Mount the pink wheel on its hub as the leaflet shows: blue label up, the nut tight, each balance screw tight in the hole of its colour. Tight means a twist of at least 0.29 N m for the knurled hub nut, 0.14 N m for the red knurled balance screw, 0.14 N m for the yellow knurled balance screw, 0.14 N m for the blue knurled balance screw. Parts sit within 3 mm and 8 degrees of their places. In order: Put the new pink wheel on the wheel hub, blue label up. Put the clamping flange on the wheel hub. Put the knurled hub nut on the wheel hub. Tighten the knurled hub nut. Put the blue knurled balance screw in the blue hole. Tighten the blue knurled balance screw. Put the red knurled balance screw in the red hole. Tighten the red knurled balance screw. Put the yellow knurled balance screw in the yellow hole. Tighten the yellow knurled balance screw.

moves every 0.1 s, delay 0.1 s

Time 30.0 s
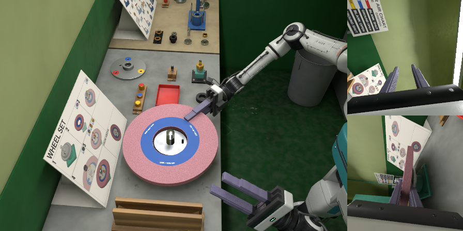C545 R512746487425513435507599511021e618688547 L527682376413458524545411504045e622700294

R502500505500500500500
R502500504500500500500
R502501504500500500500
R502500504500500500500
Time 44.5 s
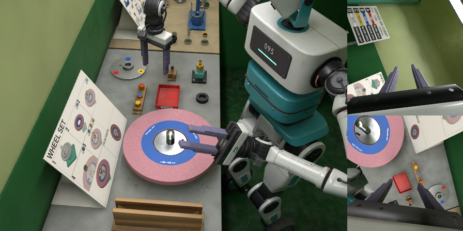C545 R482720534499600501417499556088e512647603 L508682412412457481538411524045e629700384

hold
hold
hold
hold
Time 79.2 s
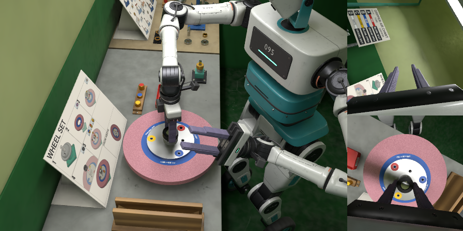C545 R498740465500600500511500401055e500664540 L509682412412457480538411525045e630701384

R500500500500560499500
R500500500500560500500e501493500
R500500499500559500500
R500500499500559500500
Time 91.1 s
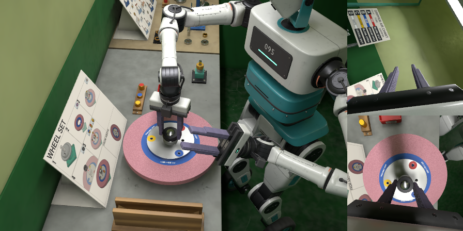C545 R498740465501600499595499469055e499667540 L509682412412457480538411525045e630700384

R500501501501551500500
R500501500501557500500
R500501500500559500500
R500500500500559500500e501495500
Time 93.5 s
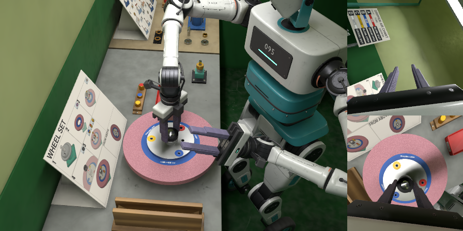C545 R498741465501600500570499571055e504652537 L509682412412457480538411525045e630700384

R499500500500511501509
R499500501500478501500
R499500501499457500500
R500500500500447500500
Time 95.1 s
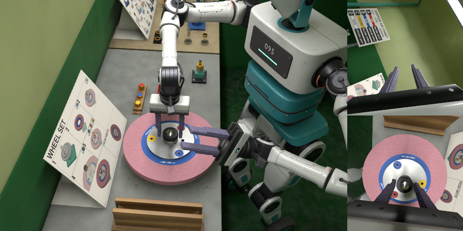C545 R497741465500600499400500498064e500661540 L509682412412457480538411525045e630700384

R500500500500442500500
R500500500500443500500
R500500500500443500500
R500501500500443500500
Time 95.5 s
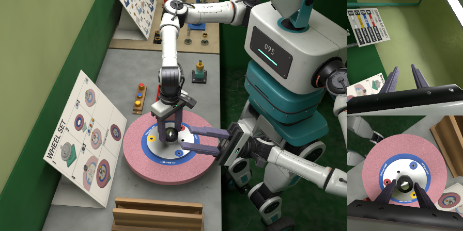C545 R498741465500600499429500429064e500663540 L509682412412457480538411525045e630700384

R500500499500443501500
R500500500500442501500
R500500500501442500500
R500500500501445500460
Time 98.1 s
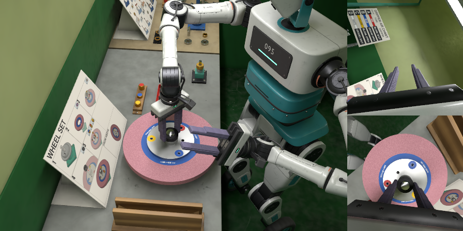C545 R498741465500600500418500443055e500663540 L509682412412457480538411525045e630700384

R499500499500554499500
R499500499500554499500
R499500499500555499500
R499500499500555499500
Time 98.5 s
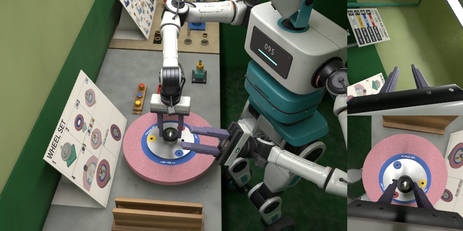C545 R498741465500600500401500510055e501661539 L509682412412457480538411525045e630700384

R499500499499554499500e502491499
R499500499499554500500
R499500499499554500500
R499500499499554500500
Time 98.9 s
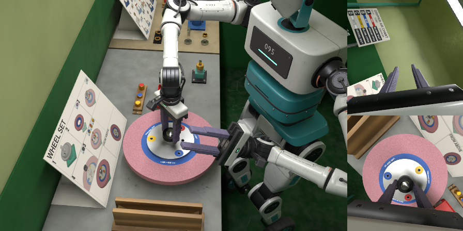C545 R498741465500600500448500585055e502657538 L509682412412457480538411525045e630700384

R498500499499555500500
R499500500499553500500
R499500500499544500500
R501500500500533499490
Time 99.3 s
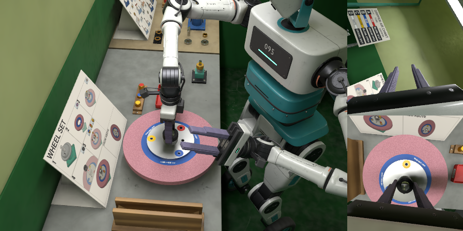C545 R497741465500600500522501597056e502655538 L509682412412457480538411525045e630700384

R500500499500519500490
R500500499500508500490
hold
hold
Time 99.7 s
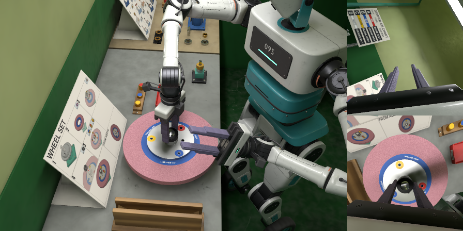C545 R498741465500600500549500587055e503654538 L509682412412457480538411525045e630700384

hold
hold
R500500499500503500514
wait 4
R500500501
R498491502500498500500
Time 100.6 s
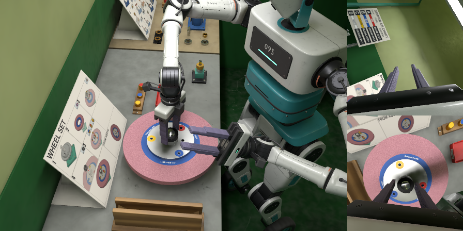C545 R498741465500600500550500587069e503654537 L509682412412457480538411525045e630700384

R495476502500493500500
R490464507500485500500
R484459515500476500500
R477464528500470500475
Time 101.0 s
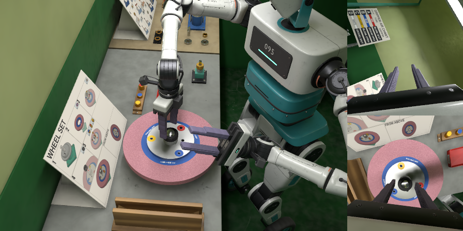C545 R496734466500600500544500590069e503650540 L509682412412457480538411525045e630700384

R473474540500466500500
R473488548500465500500
R475502553501465500500
R477512554501465500500e496509546
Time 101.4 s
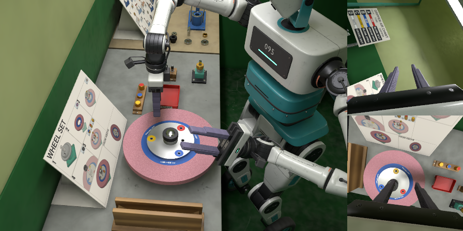C545 R486720479500600499499501600069e500648557 L509682412412457480538411525045e630700384

R479519553501464500500
R481524551501464500500
R483528550501465500500
R484530549500465500500
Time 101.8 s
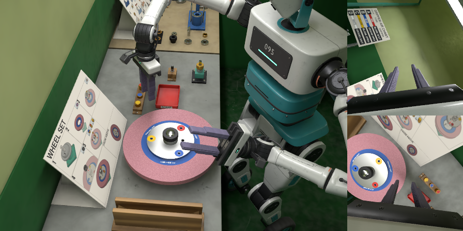C545 R475728505500600499442501582044e499654577 L509682412412457480538411525045e630700384

R485532549500465500500
R486534548501464500500e509517534
R487536546501464501500e510515530
R488536543500466501500e510515526
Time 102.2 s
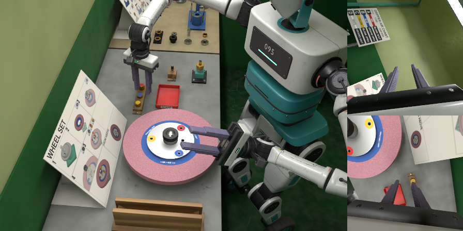C545 R469742527500600499409501541044e502663593 L509682412412457480538411525045e630700384

R489535540500469500500
R491532531500474500500
R495529521501481500500
R497520511501488501500
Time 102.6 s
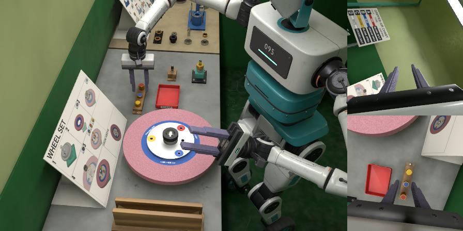C545 R464755542500600499400500500044e506669603 L509682412412457480538411525045e630700384

R498509504
R500502501500499500500
hold
hold
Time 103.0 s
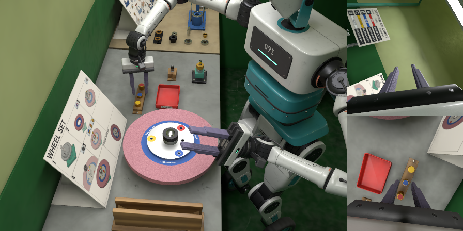C545 R463763547500600500401500485044e506671603 L509682412412457480538411525045e630700384

R499506499
R499512499
R499513499
R499510500500500500460
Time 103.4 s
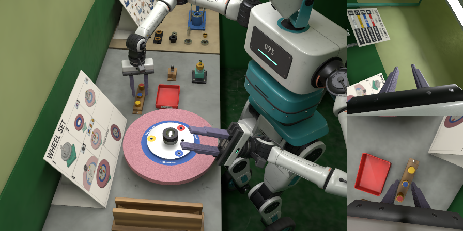C545 R463766546500600500401500485044e506672603 L509682412412457480538411525045e630700384

R500506500500500500460
R500503500500500500460
hold
R500500500500500500465
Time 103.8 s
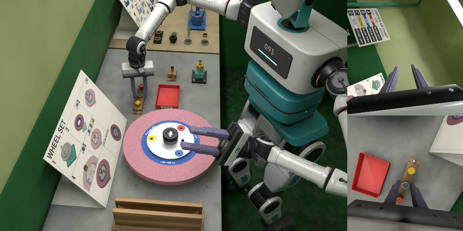C545 R463768546500600500401500485035e505673602 L509682412412457480538411525045e630700384

hold
hold
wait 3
R501488500500497500500
R503475498500493500500
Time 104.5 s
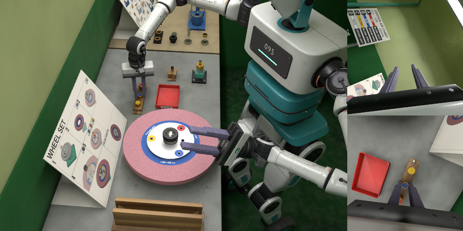C545 R463768546500600500401500485023e505673602 L509682412412457480538411525045e630700384

R509465491500486500500
R516461483500478500500e501484500
R524460475500472500500
R531460468500468500500
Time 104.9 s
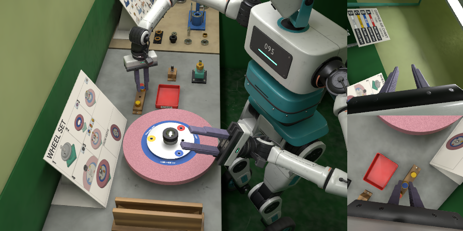C545 R468752541500600499408499460023e507668604 L509682412412457480538411525045e630700384

R536462463501466499500
R537465460501466499500
R537468457500466499500e491481474
R538471456500466499500
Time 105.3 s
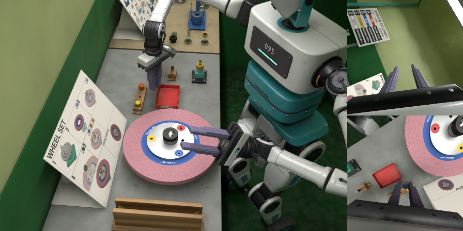C545 R483736525500600500440500420023e504662598 L509682412412457480538411525045e630700384

R538473454500466500500
R537476452500467500500
R536479450499467499500
R534482449499466499500e496487450
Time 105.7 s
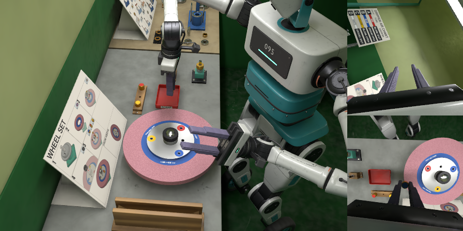C545 R500725504499600500487500401023e500654582 L509682412412457480538411525045e630700384

R532486446500466499500
R530490443500466500500
R525498441499466500500
R517506440499466500500
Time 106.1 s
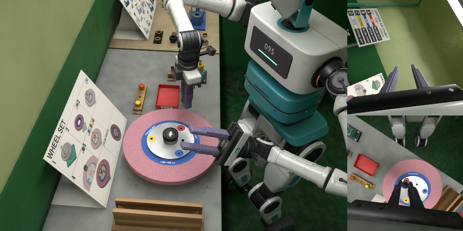C545 R513719480500600501538501408023e500650557 L509682412412457479538411525045e630700384

R504517442499467500500
R492528446498467500500e512520453
R481535458498469500500
R474536470499473501500
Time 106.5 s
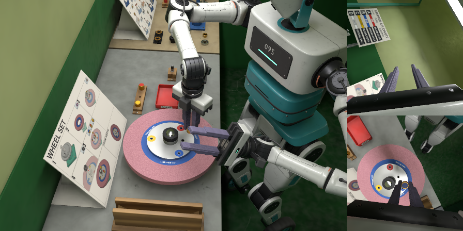C545 R514728456501600501579500438023e504657532 L509682411412457479538411525045e630700384

R476533482499479501500
R481527491499486502500
R488515497499494502500
R495505499499498501500
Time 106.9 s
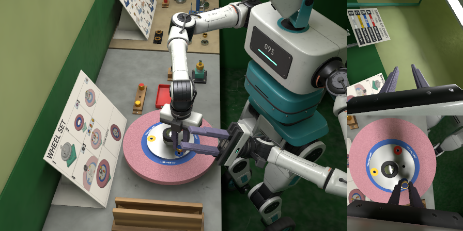C545 R507740449501600501592500461023e507666524 L509682412412457480538411525045e630700384

hold
hold
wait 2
R500501501
R501502501
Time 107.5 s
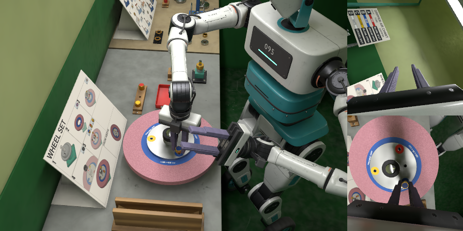C545 R505741449500600500593500463023e507667524 L509682412412457480538411525045e630700384

R501505501
R500506500
R500506500
R500504500
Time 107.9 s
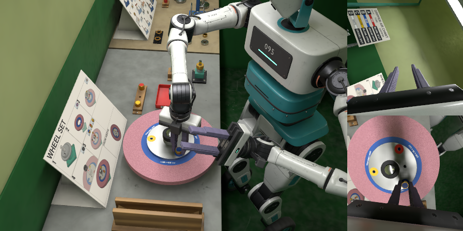C545 R506743449500600500593500463023e507668524 L509682412412457480538411525045e630700384

R500503500
R500503500
hold
hold
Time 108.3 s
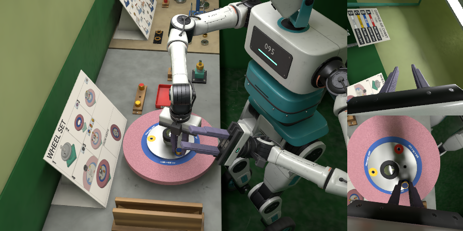C545 R506745450500600500593500463023e507668524 L509682412412457480538411525045e630700384

hold
R500501499500518500500
R500501499500537500500
R499501499500549500500
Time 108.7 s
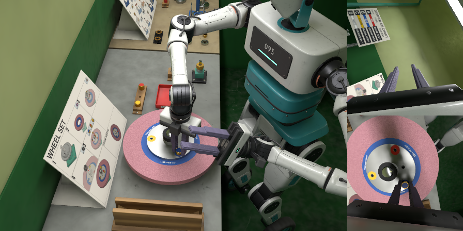C545 R506745450500600500584500447023e507668524 L509682412412457480538411525045e630700384

R499501499500555500500
R499501499500558500500
R499501499499559500500
R499501500500559500500e501494499
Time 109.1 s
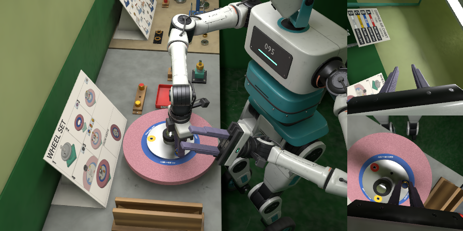C545 R506745449500600500519500402023e507668524 L509682412412457480538411525045e630700384

R499501500500558500500
R499501500500558500500
R499501501500558500500
R499501501500558500500
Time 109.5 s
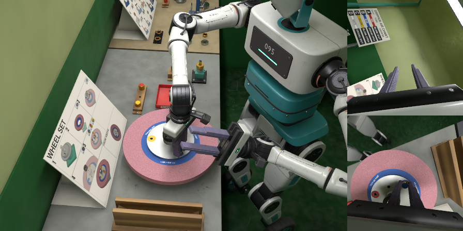C545 R506745449500600500437500422023e508666523 L509682412412457480538411525045e630700384

R499501501500558500500
R499501502500558500500
R500501502500558500500e502491498
R500501502500558500500
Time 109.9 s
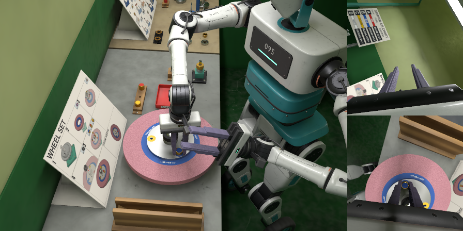C545 R506745449500600499400500498023e508664523 L509682411412457480538411525045e630700384

R500501502501557500500
R501501502501557500500
R501501502500558500500
R501501502500558499500
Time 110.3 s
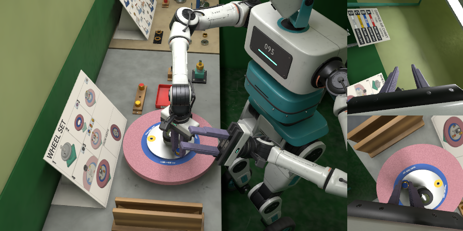C545 R505745449500600499426500568023e509661523 L509682412412457480538411525045e630700384

R502501501501557499500
R502501501501557499500
R502501501500558499500
R502501500500558499500
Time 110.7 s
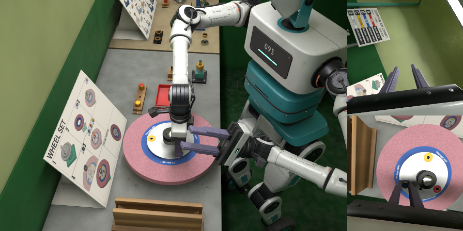C545 R505745449500600500515500599023e510658522 L509682412412457480538411525045e630700384

R502501500500556499500
R502501500500551499500e505491496
R501501499500541500510
R501501499500511500500
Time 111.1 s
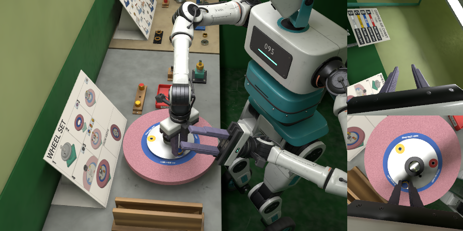C545 R505745450500600500581500558023e511655521 L509682412412457480538411525045e630700384

R501501499500479499500
R501501499500458499500
R500501499500448500500
R499499500499445500500
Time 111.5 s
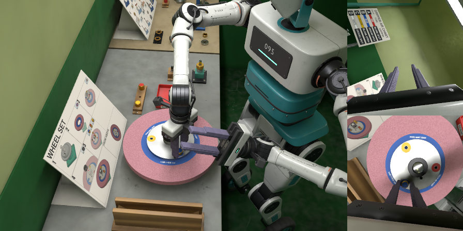C545 R506745449501600500565499576033e511655521 L509682412412457480538411525045e630700384

R500499500500445500500
R500500500500445500500
R500500500500445500500
R499500500500445500500
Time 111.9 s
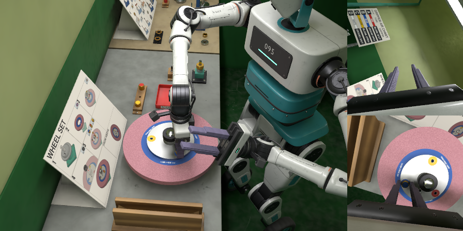C545 R506745449500600500477500597033e510659522 L509682412412457480538411525045e630700384

R500500500499445500500
R500500500499445500500
R500500500500445500500
R500500500500445500500
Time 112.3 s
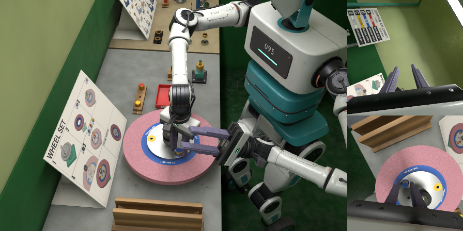C545 R506745449500600500413501549033e508662523 L509682412412457480538411525045e630700384

R500500500500445500500
R500500500500445500500
R500500500500445500500e500501500
R500500500500445500500
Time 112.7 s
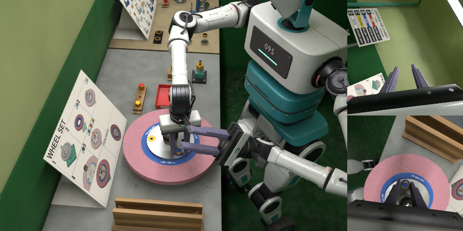C545 R506745449500600500405501468033e508665523 L509682412412457480538411525045e630700384

R500500500500445500500
R500500500500445500500
R500500500500445500500
R500500500500445500500
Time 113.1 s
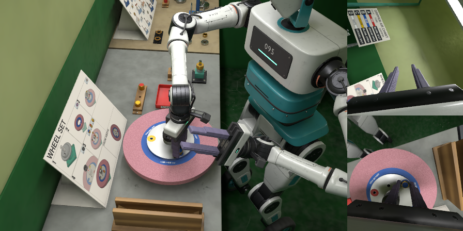C545 R506745449500600500459500409033e507666523 L509682412412457480538411525045e630700384

R500500500500445500500
R500500500500445500500
R500500500500445500500
R500500500500445500500
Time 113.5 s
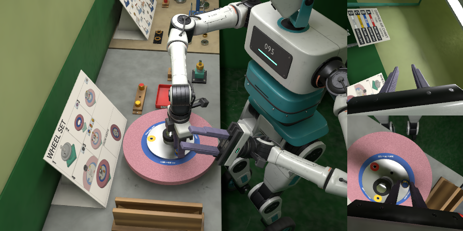C545 R506745449500600500540500408033e507668524 L509682412412457480538411525045e630700384

R500500500500447500467
R500500500500458500500
R500500500500471500500
R500500500500485500500
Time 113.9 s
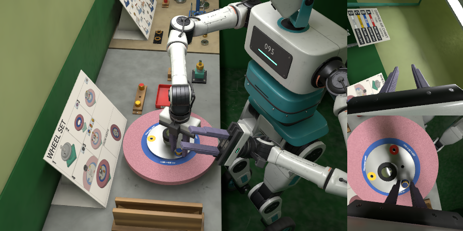C545 R506745449501600500590499455025e507669524 L509682412412457480538411525045e630700384

R500500500500495500500
hold
hold
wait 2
R500500500500518500500
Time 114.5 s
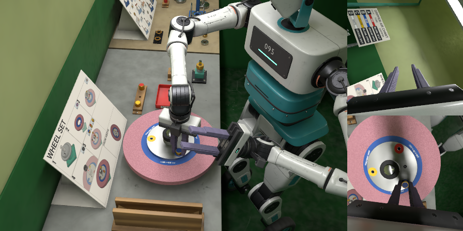C545 R506745449501600500593499463023e507670524 L509682412412457480538411525045e630700384

R500500500500537500500e501494498
R500500500500549500500
R500500500500555500500
R500500500500557500500
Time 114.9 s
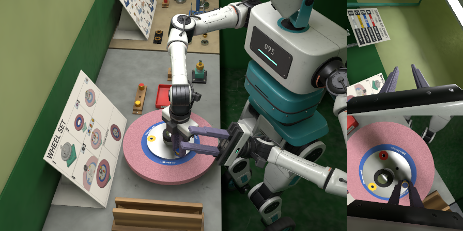C545 R506745449500600500558500419023e507668524 L509682412412457480538411525045e630700384

R500500500500557500500
R500500500500558500500
R500500500500558500500
R500500500500558500500
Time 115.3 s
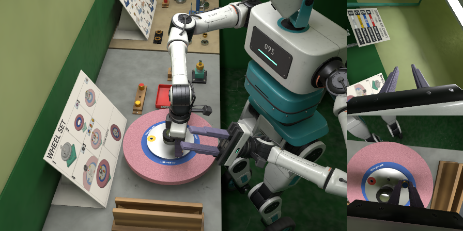C545 R506745449500600500476500403023e507667524 L509682412412457480538411525045e630700384

R500500500500558500500
R500500501500558500500
R500500501500558500500e502492498
R500500501500558499500
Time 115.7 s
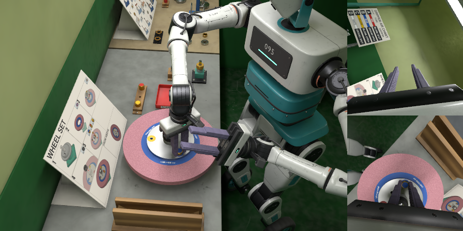C545 R506745449500600500415500447023e507665524 L509682412412457480538411525045e630700384

R500500501500557500500
R500500501500557500500
R500500501500558499500
R500500501500558500500
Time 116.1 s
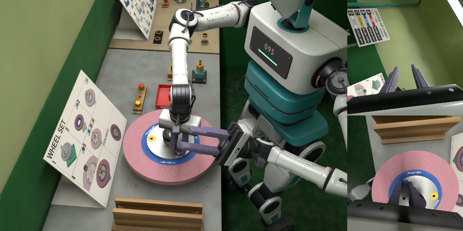C545 R506745449500600500408500540023e508662523 L509682412412457480538411525045e630700384

R500500501500558500500
R500500501500558499500
R501500500500558499500
R501500500500558500500e504491497
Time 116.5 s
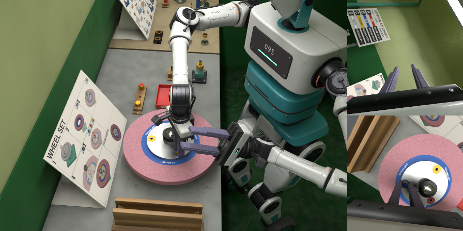C545 R506745449500600500472500596023e509660523 L509682412412457480538411525045e630700384

R501500500500558500500
R501500500500557499500
R500500500500556500500
R500500500500552500500
